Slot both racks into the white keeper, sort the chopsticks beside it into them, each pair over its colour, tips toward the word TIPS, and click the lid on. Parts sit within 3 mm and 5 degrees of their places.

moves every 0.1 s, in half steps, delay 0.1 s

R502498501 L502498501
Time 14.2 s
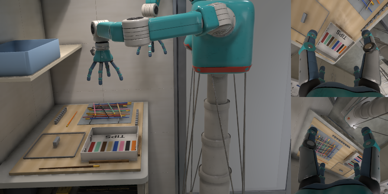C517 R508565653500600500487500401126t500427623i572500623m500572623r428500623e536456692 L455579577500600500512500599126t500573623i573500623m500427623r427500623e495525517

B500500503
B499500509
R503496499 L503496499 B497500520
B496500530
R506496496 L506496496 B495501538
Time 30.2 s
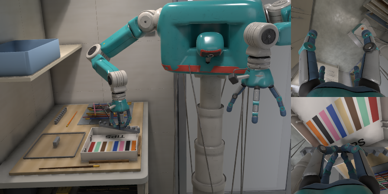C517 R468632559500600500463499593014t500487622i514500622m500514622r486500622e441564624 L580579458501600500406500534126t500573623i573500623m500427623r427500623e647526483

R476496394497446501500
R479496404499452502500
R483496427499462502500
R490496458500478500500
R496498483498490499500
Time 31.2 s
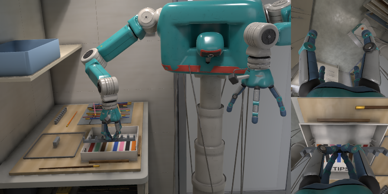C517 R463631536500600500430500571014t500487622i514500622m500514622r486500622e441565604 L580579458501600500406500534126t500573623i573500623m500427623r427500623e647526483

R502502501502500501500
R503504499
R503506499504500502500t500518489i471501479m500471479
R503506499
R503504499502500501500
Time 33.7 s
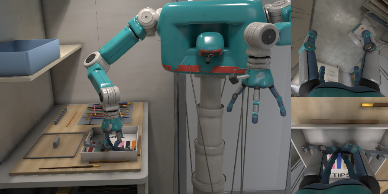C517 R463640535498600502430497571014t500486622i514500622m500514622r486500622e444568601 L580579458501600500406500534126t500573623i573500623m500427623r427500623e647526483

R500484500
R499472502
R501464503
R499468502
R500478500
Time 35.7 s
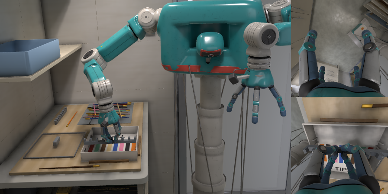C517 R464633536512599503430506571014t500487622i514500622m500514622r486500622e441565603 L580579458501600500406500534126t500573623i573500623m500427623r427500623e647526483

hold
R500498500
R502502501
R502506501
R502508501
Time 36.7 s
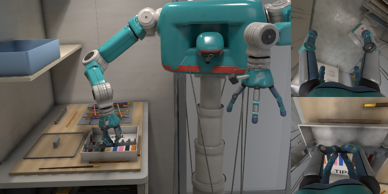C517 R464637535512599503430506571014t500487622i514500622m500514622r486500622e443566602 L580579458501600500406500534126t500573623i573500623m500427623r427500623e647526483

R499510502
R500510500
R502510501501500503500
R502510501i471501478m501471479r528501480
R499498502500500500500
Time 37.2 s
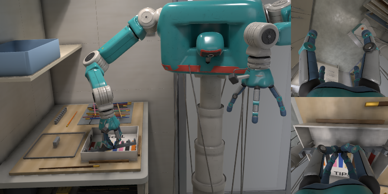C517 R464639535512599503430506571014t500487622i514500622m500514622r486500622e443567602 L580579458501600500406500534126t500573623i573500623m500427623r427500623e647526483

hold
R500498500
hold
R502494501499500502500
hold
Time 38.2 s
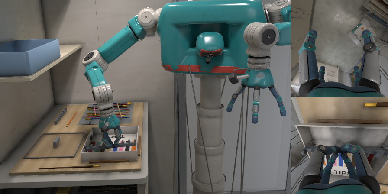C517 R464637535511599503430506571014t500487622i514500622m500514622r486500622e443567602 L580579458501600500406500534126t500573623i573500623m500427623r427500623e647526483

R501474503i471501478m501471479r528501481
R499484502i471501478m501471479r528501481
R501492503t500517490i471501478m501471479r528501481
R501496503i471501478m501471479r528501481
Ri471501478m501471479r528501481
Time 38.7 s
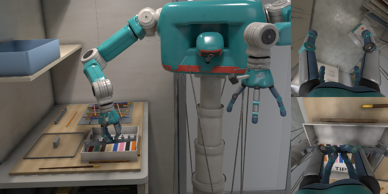C517 R464633535512599503430506571014t500487622i514500622m500514622r486500622e441565603 L580579458501600500406500534126t500573623i573500623m500427623r427500623e647526483

Ri471501478m501471479r528501481
Ri471501478m501471479r528501481
Ri471501478m501471479r528501481
R500498500501500503500i471501478m501471479r528501481
R502498501499500506500i471501478m501471479r528501481
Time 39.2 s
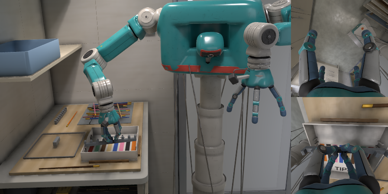C517 R464633535511599503430505571014t500487622i514500622m500514622r486500622e441565602 L580579458501600500406500534126t500573623i573500623m500427623r427500623e647526483

R502498501500498511500i471501478m501471479r528501481
R502498501499498513500i471501478m501471479r528501481
R502498501500500511500i471501478m501471479r528501481
R502500501499500506500i471501478m501471479r528501481
R500502500i471501478m501471479r528501481
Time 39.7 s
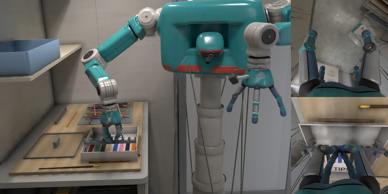C517 R464633535502600503429499571014t500487622i514500622m500514622r486500622e442565601 L580579458501600500406500534126t500573623i573500623m500427623r427500623e647526483

R500502500i471501478m501471479r528501481
Ri471501478m501471479r528501481
Ri471501478m501471479r528501481
Ri471501478m501471479r528501481
Ri471501478m501471479r528502481
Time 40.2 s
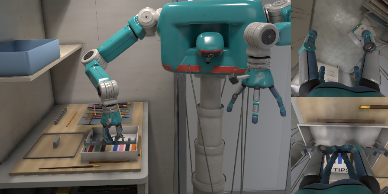C517 R464634535502600503429499571014t500487622i514500622m500514622r486500622e442565601 L580579458501600500406500534126t500573623i573500623m500427623r427500623e647526483

Ri471501478m501471479r528502481
Ri471501478m501471479r528502481
R499498502i471501478m501471479r528502481
R501500503i471501478m501471479r528502481
R500500504i471501478m501471479r528502481
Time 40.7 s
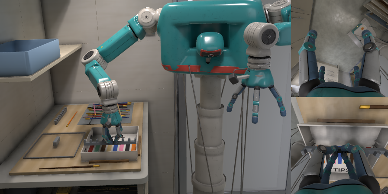C517 R464634535502600503429499571014t500487622i514500622m500514622r486500622e442565601 L580579458501600500406500534126t500573623i573500623m500427623r427500623e647526483

R501500503i471501478m501471479r528502481
R499502502i471502478m501471479r528502481
R500504500i471502478m501471479r528502481
R502504501i471502478m501471479r528502481
R502502501i471502478m501471479r528502481
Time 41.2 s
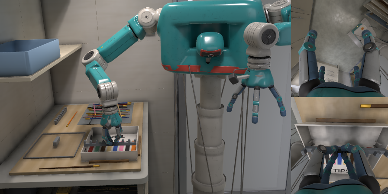C517 R464636535502600503429499571014t500487622i514500622m500514622r486500622e442566601 L580579458501600500406500534126t500573623i573500623m500427623r427500623e647526483

R501504503i471502478m501471479r528502481
R501508503i471502478m501471479r528502481
R499508502i471502478m501471479r528502481
R500508500i471502478m501471479r528502481
R502510501i471502478m501471479r528502481
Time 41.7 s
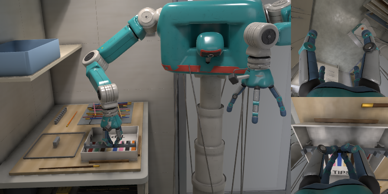C517 R464638535502600503429499571014t500487622i514500622m500514622r486500622e443567601 L580579458501600500406500534126t500573623i573500623m500427623r427500623e647526483

R502510501i471502478m501471479r528502481
R499508502i471502478m501471479r528502481
R499508502i471502478m501471479r528502481
R501508503i471502478m501471479r528502481
R501508503i471502477m501471478r528502480
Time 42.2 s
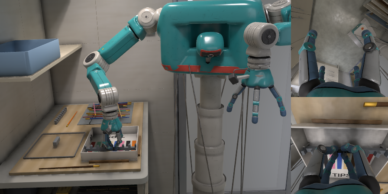C517 R464642536502600503429499571014t500487622i514500622m500514622r486500622e444568601 L580579458501600500406500534126t500573623i573500623m500427623r427500623e647526483

R500508500i471502477m501471478r528502480
R500508500i471502478m501471479r528502481
R502508501i471502478m501471478r528502480
R501508503i471502478m501471478r528502480
R501508503i471502477m501471478r528502480
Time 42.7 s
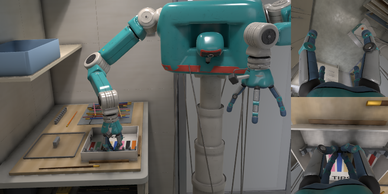C517 R464644535502600503429499571014t500487622i514500622m500514622r486500622e445569600 L580579458501600500406500534126t500573623i573500623m500427623r427500623e647526483

Ri471502477m501471478r528502480
R499498502i471502477m501471478r527502480
Ri471502478m501471479r527502481
Ri471502477m501471478r527502480
Ri471502477m501471478r527502480
Ri471502477m501471478r527502480
Ri471502478m501471478r527502481
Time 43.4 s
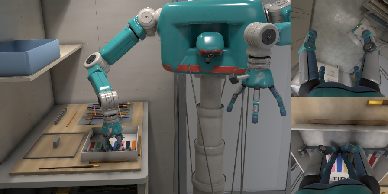C517 R464645535502600503429499571014t500487622i514500622m500514622r486500622e445569600 L580579458501600500406500534126t500573623i573500623m500427623r427500623e647526483

Rt500511495i481501489m501481489r518501490
R499496502t500502499i496500498m500496498r503500498
Rt500499500i501500500m500501500r499500500
Rt500498500i503500500m500503500r498500500
Rt500497500i503500500m500503500r497500500
Rt500494500i506500500m500506500r494500500
Rt500493500i507500500m500507500r493500500
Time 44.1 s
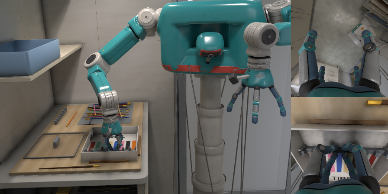C517 R463644536502600503429499571021t500483623i517500623m500517623r483500623e445569601 L580579458501600500406500534126t500573623i573500623m500427623r427500623e647526483

Rt500493500
Rt500497500i503500500m500503500
hold
hold
hold
R502488501
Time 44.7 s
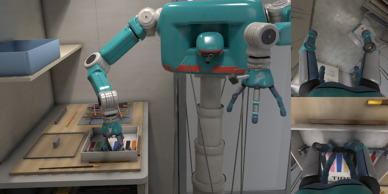C517 R463645536502600503429499571034t500476623i523500623m500523623r477500623e445569600 L580579458501600500406500534126t500573623i573500623m500427623r427500623e647526483

R502476501
R501456503
R501442503
R499450502
R500470500
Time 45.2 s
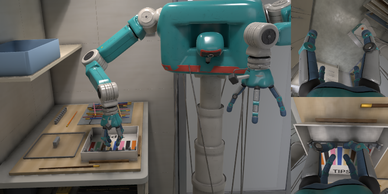C517 R464634536502600503429499571034t500476623i523500623m500523623r477500623e442565601 L580579458501600500406500534126t500573623i573500623m500427623r427500623e647526483

R500484500
hold
hold
hold
L501500503
R499496502e499506502 L501506503e500508500
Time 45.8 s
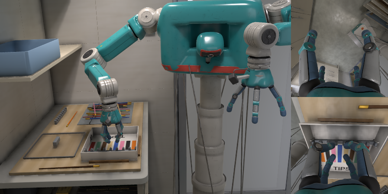C517 R464632535502600503429499571034t500476623i523500623m500523623r477500623e441564601 L580580458501600500406500534126t500573623i573500623m500427623r427500623e647526483

Re496512500 L502514501e500516500
R501496503e493516501 L500522500e500524500
Re491518500 L500526500e500530500
Re491520500 L501532503e500536500
Re490522498 L501534503e500536500
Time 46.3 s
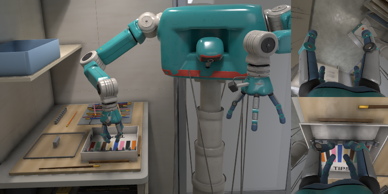C517 R464632536502600503429499571034t500476623i523500623m500523623r477500623e439568602 L580587458501600500406500534126t500573623i573500623m500427623r427500623e647533483

Re490522498 L501534503e500536500
R499498502e492520499 L502530501e500534500
Re494518499 L502524501e500530500
Re496514498 L501518503e500522500
L499510502e500514500
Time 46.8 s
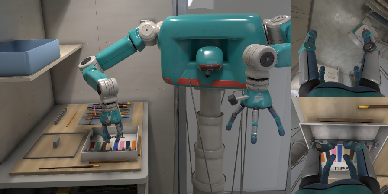C517 R464632535502600503429499571034t500476623i523500623m500523623r477500623e437573601 L580595458501600501406500534126t500573623i573500623m500427623r427500623e648541483

hold
hold
hold
Re507518503 L501500503
Re523542508
R502498501499500502500e533558510
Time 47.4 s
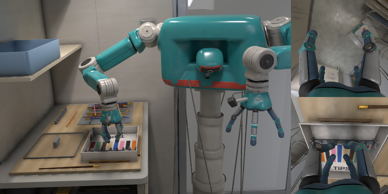C517 R464632535502600503429499571034t500476623i523500623m500523623r477500623e438575602 L580596458500600500406500534126t500573623i573500623m500427623r427500623e647542483

R500498500e540560509
Re545562506
Re549558504
R499498502e550556500
Re545546498
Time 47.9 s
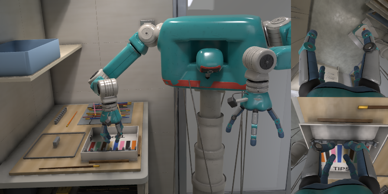C517 R464632536502600503429499571034t500476623i523500623m500523623r477500623e451594604 L580596458501600500406500534126t500573623i573500623m500427623r427500623e647542483

hold
hold
hold
hold
R495492507500504500500i501500500m500501500r499500500
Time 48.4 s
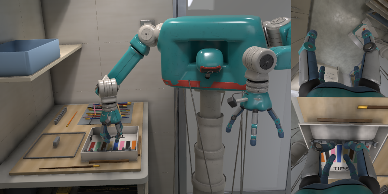C517 R464632536502600503429499571034t500476623i523500623m500523623r477500623e454597603 L580596458501600500406500534126t500573623i573500623m500427623r427500623e647542483

R488488519500508500500e485486520
R470488544500516500500e464466548
R453492569500526500500e447446577
R438496587500534500500e440426598
R433498593501536498500e459430604
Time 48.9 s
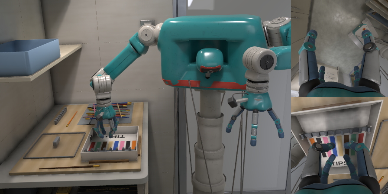C517 R454631549501600503444499583035t500476623i524500623m500524623r476500623e444585619 L580596458501600500406500534126t500573623i573500623m500427623r427500623e647542483

R431498594499538497500
R430498596500538500500
R430498596500538500500
R428498595500538500500
R428498595500538500500e525472578
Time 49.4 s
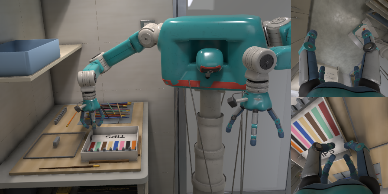C517 R436630572503600501473500596035t500476623i524500623m500524623r476500623e443575641 L580596458501600500406500534126t500573623i573500623m500427623r427500623e647542483

R428498595500538500500e531480570
R430500596499538502500e533482564
R430500596498538506500e534484558
R430500596497538507500e534488552
R430498596497538507500e535492546
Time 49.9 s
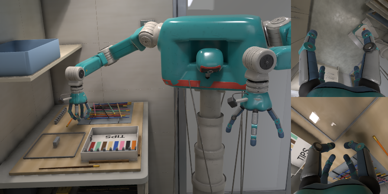C517 R415630601500600498513502599035t500476623i524500623m500524623r476500623e453567663 L580596458501600500406500534126t500573623i573500623m500427623r427500623e647542483

R430498596497538507500
R431500594496538509500
R428500595498540510500
R428498595499538508500
R428500595499538508500
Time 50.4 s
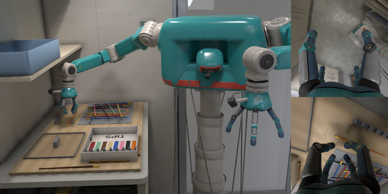C517 R396630627492600496547507588035t500476623i524500623m500524623r476500623e459566670 L580596458501600500406500534126t500573623i573500623m500427623r427500623e647542483

R432504592500538511500
R437518586500534509500
R446534575501530507500
R463534549502520505500
R480524526500510504500
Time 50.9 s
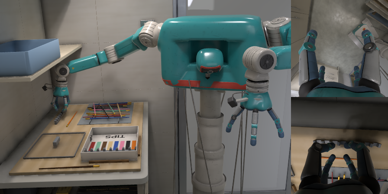C517 R381637648485599500570511571035t500476623i524500623m500524623r476500623e457568667 L580596458501600500406500534126t500573623i573500623m500427623r427500623e648542483

R492510509501504503500
hold
R500498500500500500500
hold
hold
R503504497e503512497
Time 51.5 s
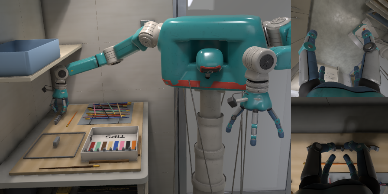C517 R379638649484599500571512570035t500476623i524500623m500524623r476500623e457569666 L580596458501600500406500534126t500573623i573500623m500427623r427500623e648542483

R504512495500502500500
R504522495
R503528499
R502524501
R500516500t500503500i497500500m500496500r503500500
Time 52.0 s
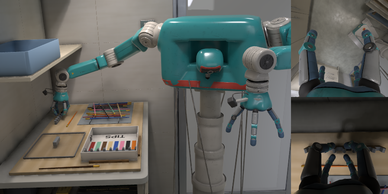C517 R380643648484599500572511569035t500476623i524500623m500524623r476500623e457572665 L580596458501600500406500534126t500573623i573500623m500427623r427500623e647542483

Rt500504500i496500500r504500500
R500502500i496500500m500496500
R500498500t500504500i496500500m500495500r504500500
Rt500504500i496500500m500495500r504500500
Ri496500500m500495500r504500500
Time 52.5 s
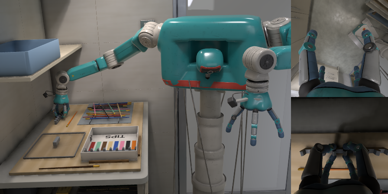C517 R380646648484599500572512569026t500480623i520500623m500520623r479500623e457573664 L580596458501600500406500534126t500573623i573500623m500427623r427500623e647542483

Rt500504500i495500500m500495500r504500500
Rt500504500i495500500m500495500r505500500
Rt500499500i499500500m500499500r501500500
R502494501t500507496i488500494m500487493r512500494
R506486496500496500500t500515491i477500486m500476485r523500486
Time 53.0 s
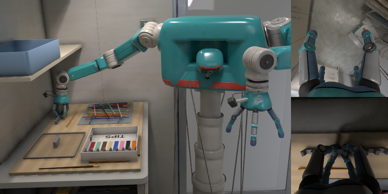C517 R380645648484599500572512569019t500483623i517500624m500516624r483500624e457573664 L580596458501600500406500534126t500573623i573500623m500427623r427500623e648542483

R514474487498490499500t500521487i470500479m500470478r529500480
R538462467500480496500i472500480r527500481
R561456444501468494500t500518489
R576460430501460494500e524484530
R585468424501456492500
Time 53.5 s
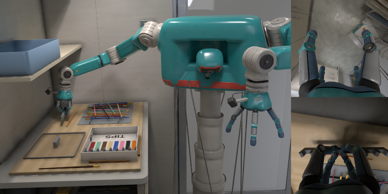C517 R390637639487599498558510581014t500487621i514500622m500514623r486500622e460569670 L580596458501600500406500534126t500573623i573500623m500427623r427500623e647542483

R589464421503454493500i473500481
R587458420503454493500
R587460420503454493500
R587468420503454493500
R588480418503452493500e480498485
